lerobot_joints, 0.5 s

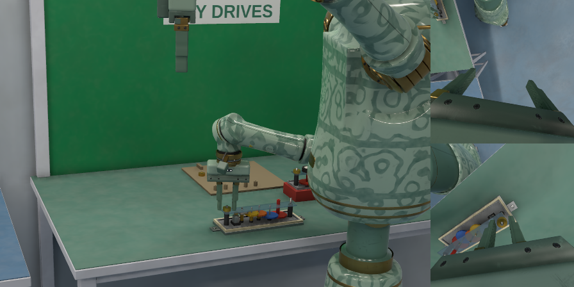R joints -3 0 0 110 47 -131 138, 320 -246 867, 1 -1 -100, 100 -1 1, 28. L joints 136 42 -115 94 160 -115 84, 444 242 1336, 0 0 -100, 0 100 0, 110. Torso joints 466. Base. Camera 435 1553 1550, -4 -96 -27, -100 4 3
{"right_j1.pos": -3.5, "right_j2.pos": 0.3, "right_j3.pos": 0.2, "right_j4.pos": 110.0, "right_j5.pos": 47.3, "right_j6.pos": -130.6, "right_j7.pos": 138.0, "right_grip.pos": 25, "left_j1.pos": 135.6, "left_j2.pos": 41.7, "left_j3.pos": -115.3, "left_j4.pos": 93.6, "left_j5.pos": 159.6, "left_j6.pos": -115.2, "left_j7.pos": 84.2, "left_grip.pos": 100, "t1.pos": 466.3, "forward.pos": 0.0, "left.pos": 0.0, "turn_left.pos": 0.0}

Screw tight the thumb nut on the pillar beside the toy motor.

{"right_j1.pos": -1.4, "right_j2.pos": 17.6, "right_j3.pos": -13.6, "right_j4.pos": 109.8, "right_j5.pos": 61.0, "right_j6.pos": -126.5, "right_j7.pos": 94.2, "right_grip.pos": 25, "left_j1.pos": 135.6, "left_j2.pos": 41.7, "left_j3.pos": -115.3, "left_j4.pos": 93.5, "left_j5.pos": 159.6, "left_j6.pos": -115.2, "left_j7.pos": 84.2, "left_grip.pos": 100, "t1.pos": 466.5, "forward.pos": 0.1, "left.pos": 0.0, "turn_left.pos": 0.0}
